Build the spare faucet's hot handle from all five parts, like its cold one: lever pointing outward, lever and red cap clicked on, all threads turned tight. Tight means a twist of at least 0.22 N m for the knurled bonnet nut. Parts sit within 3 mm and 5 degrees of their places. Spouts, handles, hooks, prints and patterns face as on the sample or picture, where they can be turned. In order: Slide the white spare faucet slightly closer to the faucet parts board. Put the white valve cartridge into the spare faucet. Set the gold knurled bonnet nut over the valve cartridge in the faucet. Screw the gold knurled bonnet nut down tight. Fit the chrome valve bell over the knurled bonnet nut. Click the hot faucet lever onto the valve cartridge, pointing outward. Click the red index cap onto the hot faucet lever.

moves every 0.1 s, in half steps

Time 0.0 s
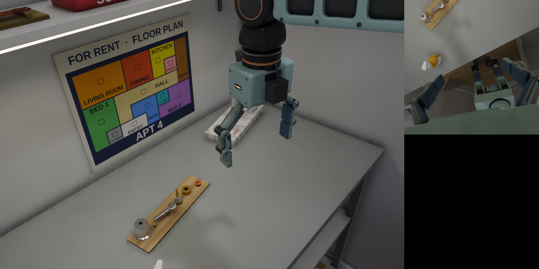C535 R519597373499600500585500553138e581528310

hold
B501499500
B502496502
B504492504
B506487505
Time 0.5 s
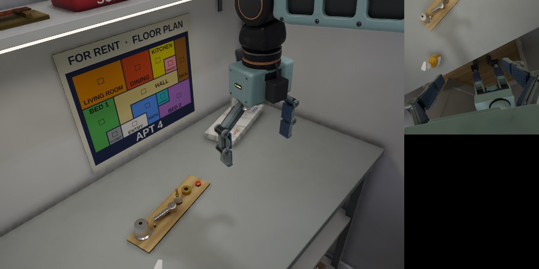C535 R520597374499600500585500553138e582528312

B509483507
B511479509
B513476510
B514473512
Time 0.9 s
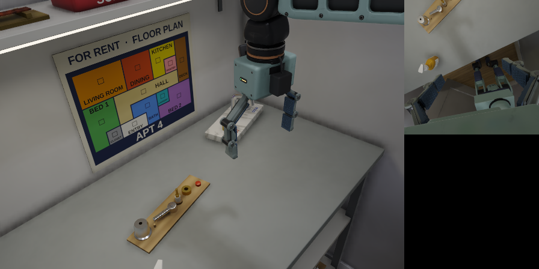C535 R522597381499600500583500555138e586528320

B515471513
B517468514
B518465515
B519464515
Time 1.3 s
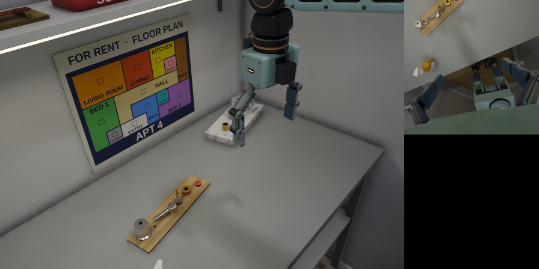C535 R526597390499600500581500558138e593528332

B520463516
B521462517
B520462517
B520462516
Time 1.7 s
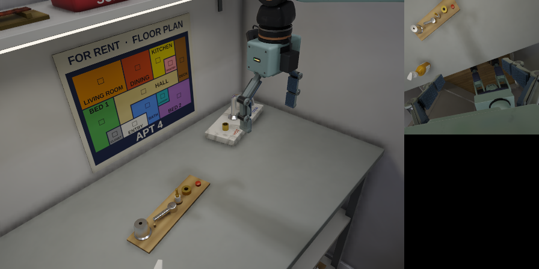C535 R531597404499600500578500563138e600528348

B519463515
B519464516
B518466515
B517468514
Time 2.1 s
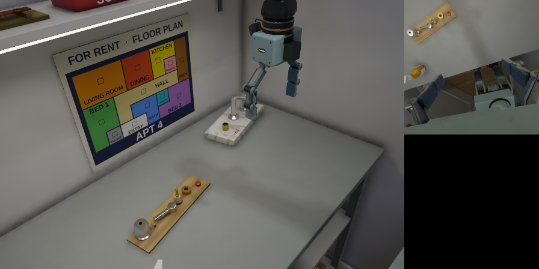C535 R535597416499600500575500566138e606528363

B516470513
B514473512
B513475511
B511479509
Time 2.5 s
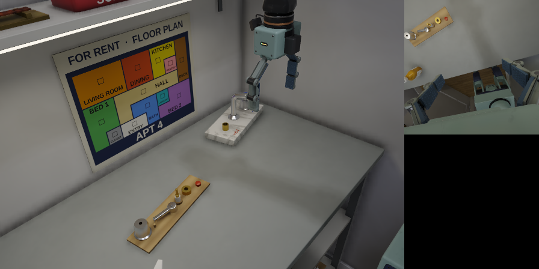C535 R537597425499600500572500569138e610528376

B509484507
B507487505
B504491504
B502495502
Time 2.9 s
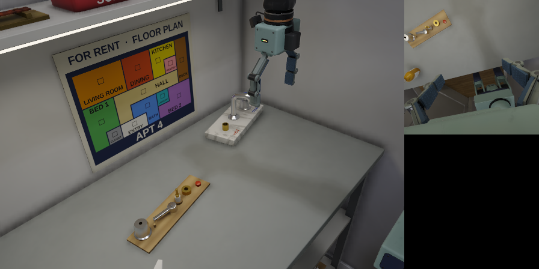C535 R538597430499600500571501570138e612528382

hold
hold
hold
hold
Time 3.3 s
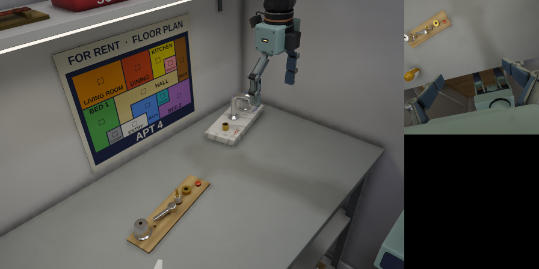C535 R538597430499600500571500570138e612528382

R485518505500502500460
R467538510502502502460
R449556523505504503460
R440564537505504503460
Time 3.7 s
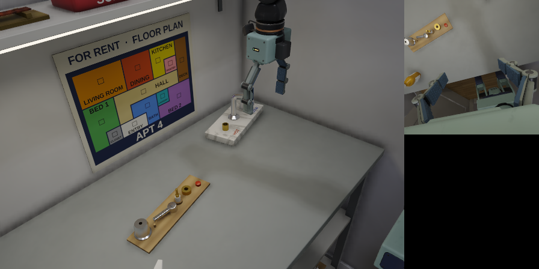C535 R532604432498600502572500569119e607530385

R439560556505504503460
R440556574507506505460
R450548586507506505460
R463544590507506505464
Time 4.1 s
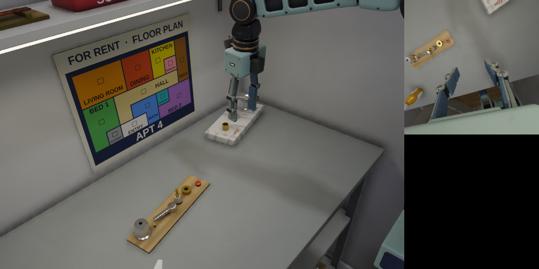C535 R519616447497600505575499566061e594536394

R470544595507506505500
R475546598507506505500
R481548597507506507500
R487552596507506507500
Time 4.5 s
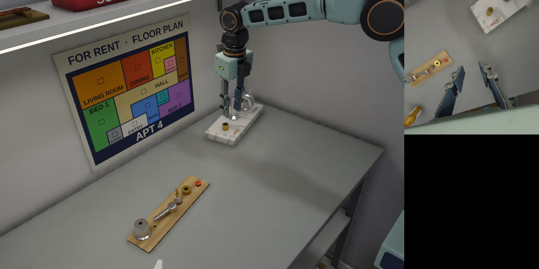C535 R514626467494599509578499563040e585545405

R489554595507504505500
R490556591505504505500
R494558590505506505500
R496560590507506505500
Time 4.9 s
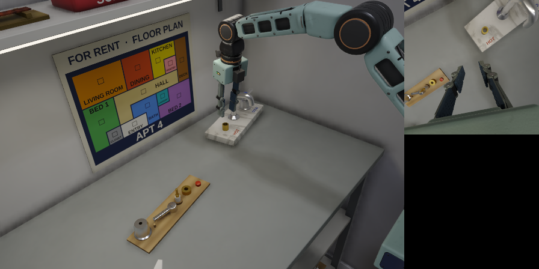C535 R511639487491599513580499559040e579556417

R495564588507506505500
R497566586507506507500
R499568584507506507500
R500566577507504505500
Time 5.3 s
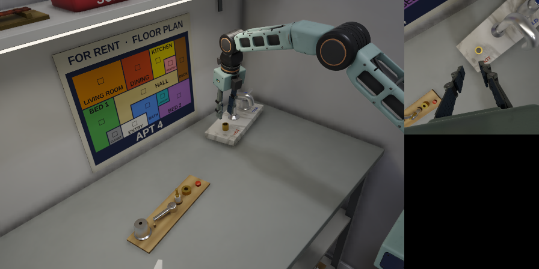C535 R511653506489598518583500556040e575570428

R499554561505504503500
R500538545
R500518524503502504500
hold
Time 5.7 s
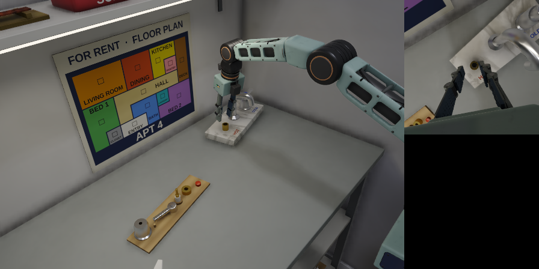C535 R511662516487597520584500554040e574580434

hold
hold
hold
hold
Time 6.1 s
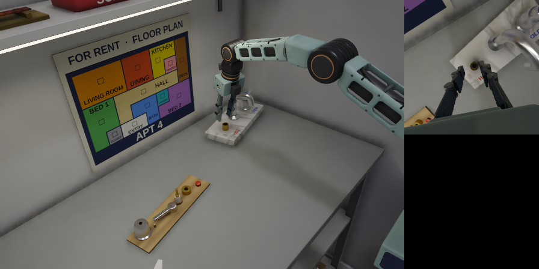C535 R511662516487597520584500554040e574580434

R504516501
R507534503
R505546503
R500546502
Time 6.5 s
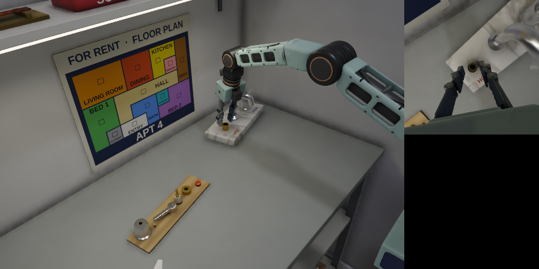C535 R512669516487597520584500554040e574581435

R500536500
R502524498
R500510498
R498502500
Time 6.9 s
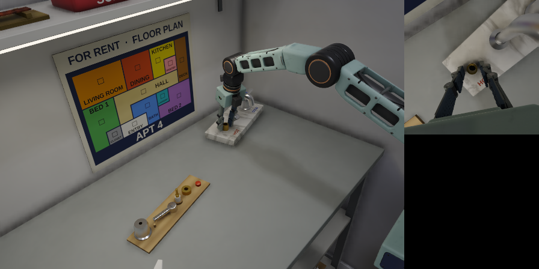C535 R512673516487597520584500554040e574583435

hold
R500500500500500500460
hold
hold
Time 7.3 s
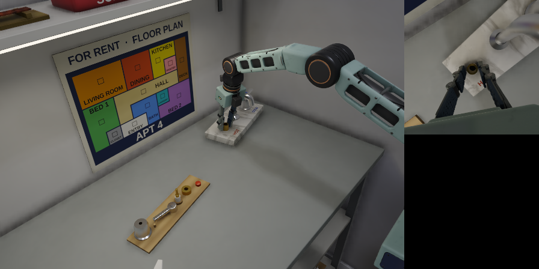C535 R512673516487597520584500554028e574583435

hold
hold
hold
hold
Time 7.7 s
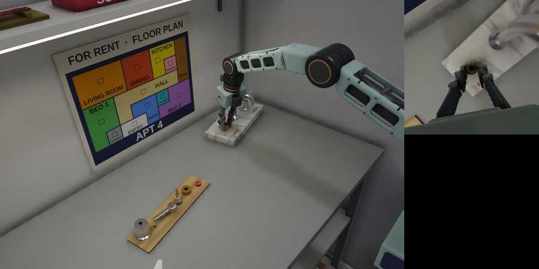C535 R512673516487597520584500554026e574583436

hold
R503500493500494500500
R510500488500490500500
R519500482500484500500
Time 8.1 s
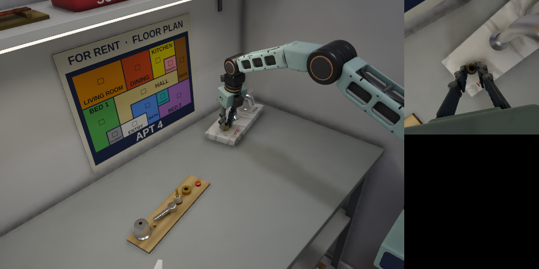C535 R513674516485597521582500558026e575581435

R526498477498482498500
R530498474498480498500
R530496476498482498500
R530494476498482498500
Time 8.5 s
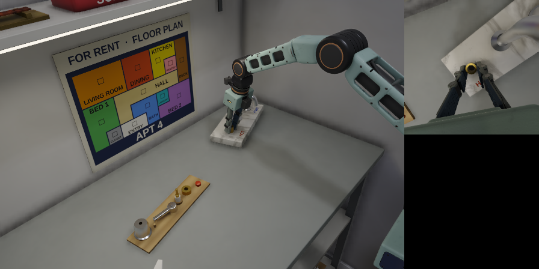C535 R518674512483597518572500569026e579574434

R530492476498482498500
R528490477498482500500
R529490479498482500500
R521488482500484498500
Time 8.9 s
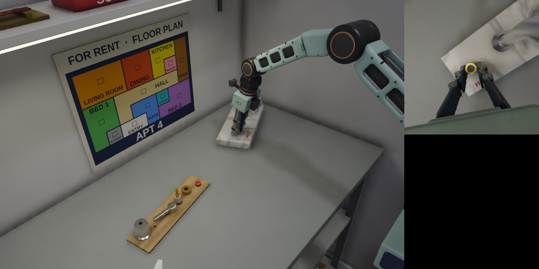C535 R524675508481597515562500579025e585568435

R516488487500490498500
R508488490500496500500
hold
hold
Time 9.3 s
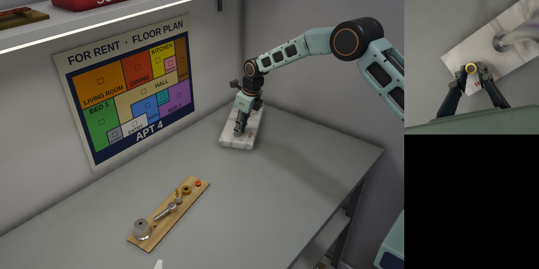C535 R525675506481597514559499581025e586567434

hold
R502488498500502502515
hold
hold
hold
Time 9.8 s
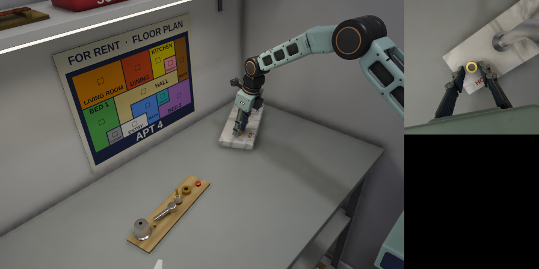C535 R525673506480597515559500581041e587566434

hold
hold
hold
hold
R500490500
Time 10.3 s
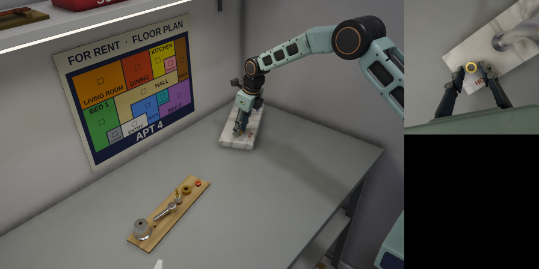C535 R525673506480597515559500580040e587566434

R500478500
R500466500
R497466494500498498493
R476464470500496498500
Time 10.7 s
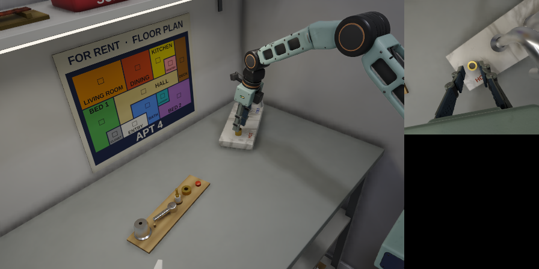C535 R525666505481597515559499581033e588563432

R455464441498494498500
R443466419497492496500
R440468415499490496500
R440472413499490496500
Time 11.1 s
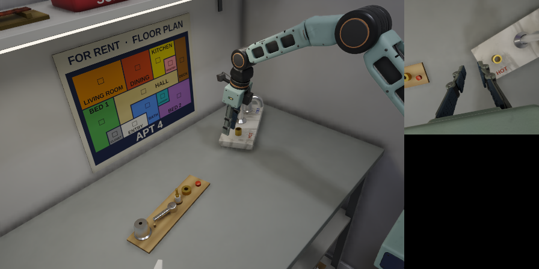C535 R512659488482598513553499585033e584558424

R438474414497490496500
R436478414497490496500
R438482414497490496500
R438486412497492496500
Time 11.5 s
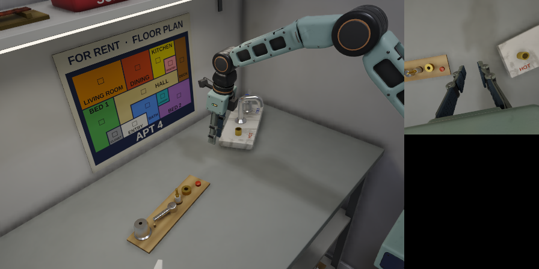C535 R499655469484598510547499588033e578555415

R436488412498492498500
R438494412498490498500
R435498410497490496500
R436504412499490496500
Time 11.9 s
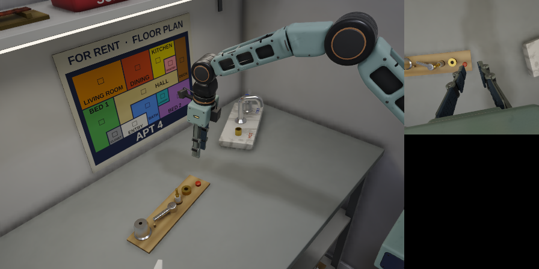C535 R485653450486599507541499591033e571557408

R435510410498490498500
R440518413498490498500
R441522417498490498500
R452526433
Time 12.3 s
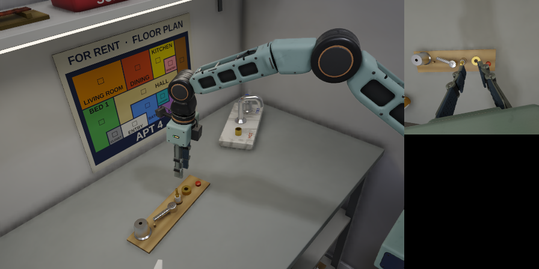C535 R472657431487599505534500594033e562563402

R468520457500496500500
R484510478
R495504493498498500500
R500500500
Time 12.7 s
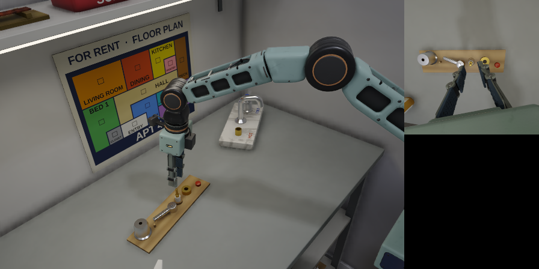C535 R469660427487599505533500594033e558566399

hold
R500502500500500500490
R498518498
R497536494
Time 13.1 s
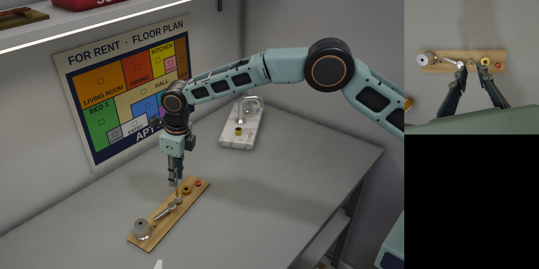C535 R469661427487599504533500594026e558567400

R497546494
R497548494
R500540498
R502528498
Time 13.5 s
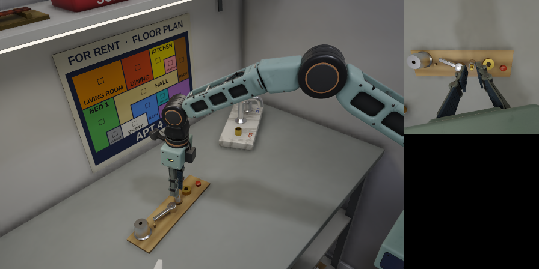C535 R468671426487599504533500594023e556570400

R500512500
hold
hold
R500500500500500500476
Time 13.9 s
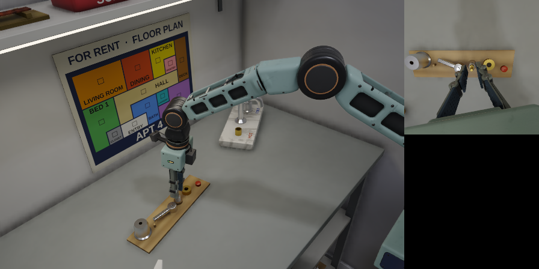C535 R468672426487599504533500594023e555571400

hold
hold
hold
hold
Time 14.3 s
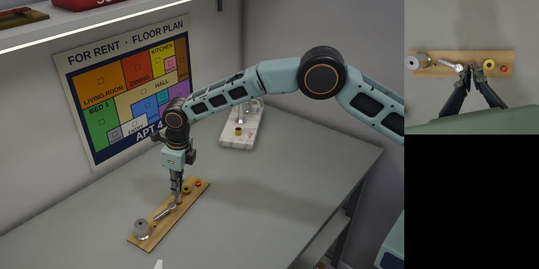C535 R468672426487599504533500594006e555571400

hold
hold
hold
R500480500
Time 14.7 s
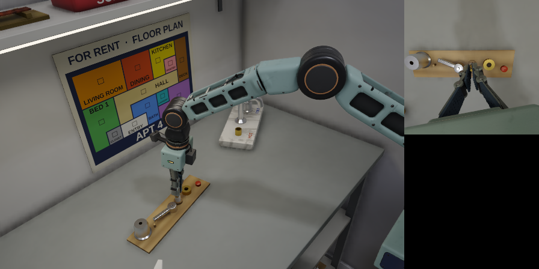C535 R468672426487599504533500594006e555571400

R503460506
R522452533500504500500
R542460564500508500500
R554462584500510500500
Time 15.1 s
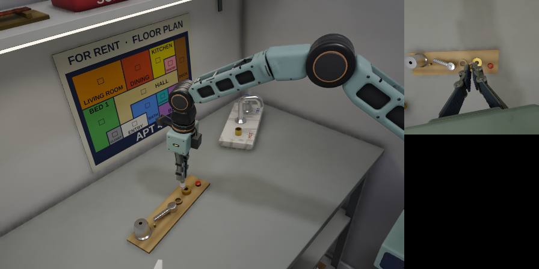C535 R474662435487599505537500593006e560565402

R558464585498508500500
R558466587500508498500
R559468591500510498500
R557472591500510500500
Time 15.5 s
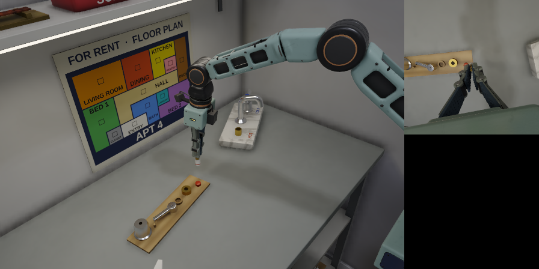C535 R487655454488599506543500590006e568561409

R562474595500510500500
R561478593500508500500
R559482591500508500500
R559486593502510498500
